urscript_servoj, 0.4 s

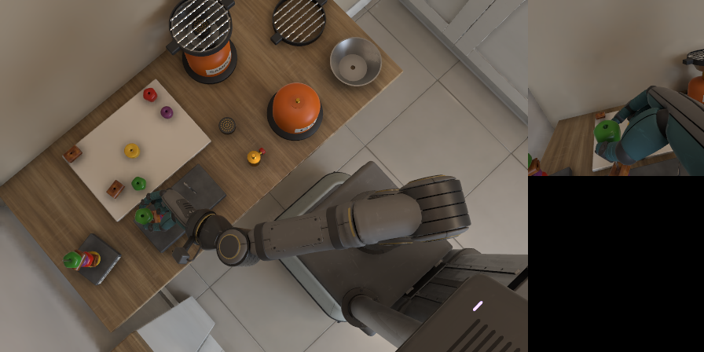R joints -51 -4 9 122 98 -34 -10, 380 366 205, 38 74 -55, 89 -45 0, 14, tips 13 19 104, 13 55 105, 6 37 53. Torso joints 528. Base. Camera 182 243 1084, 12 -11 -99, -66 -75 0
servoj([-0.8915, -0.0693, 0.1537, 2.1216, 1.7019, -0.5966, -0.1791])
rq_move(209)
set_thumb([0.013, 0.019, 0.104])
set_index([0.013, 0.055, 0.105])
set_middle([0.006, 0.037, 0.053])
set_torso([0.528])
set_base([0.000, 0.000, 0.0000])

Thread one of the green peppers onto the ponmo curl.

servoj([-0.8900, -0.0479, 0.1570, 2.1301, 1.6540, -0.5958, -0.1239])
rq_move(254)
set_thumb([0.013, 0.031, 0.102])
set_index([0.015, 0.045, 0.103])
